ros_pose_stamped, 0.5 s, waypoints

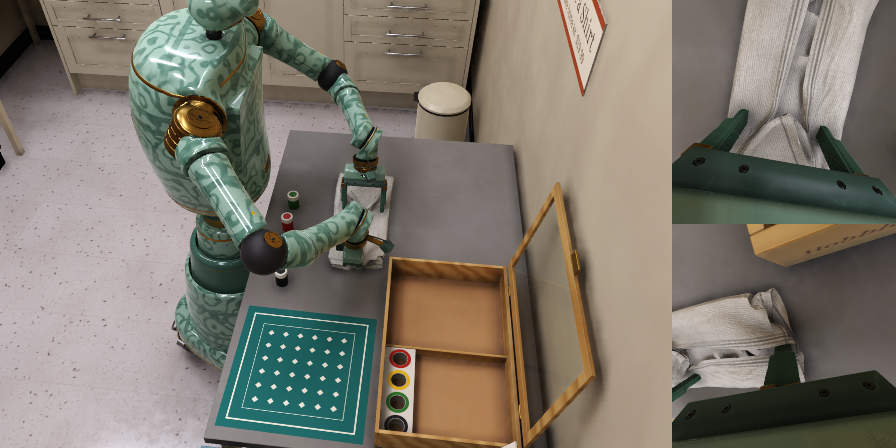R 409 -206 17, -2 24 -97, -1 -97 -24, 0. L 415 -3 18, 0 -28 -96, -100 0 0, 96. Base. Camera 497 -1266 1261, -9 69 -72, 99 11 -1
right_pose: {position: {x: 0.4093, y: -0.2061, z: 0.0166}, orientation: {x: -0.993, y: 0.003, z: 0.008, w: 0.122}}
right_gripper: {position: 0.0000}
left_pose: {position: {x: 0.4154, y: -0.0029, z: 0.0181}, orientation: {x: 0.701, y: -0.699, z: 0.099, w: 0.100}}
left_gripper: {position: 0.0957}
base: {forward: 0.0000, left: 0.0000, turn_left: 0.000}

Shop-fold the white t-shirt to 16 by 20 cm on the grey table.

right_pose: {position: {x: 0.4094, y: -0.2100, z: 0.0172}, orientation: {x: -0.993, y: 0.004, z: 0.009, w: 0.121}}
left_pose: {position: {x: 0.4157, y: -0.0032, z: 0.0147}, orientation: {x: 0.702, y: -0.699, z: 0.097, w: 0.100}}
base: {forward: 0.0000, left: -0.0001, turn_left: 0.000}
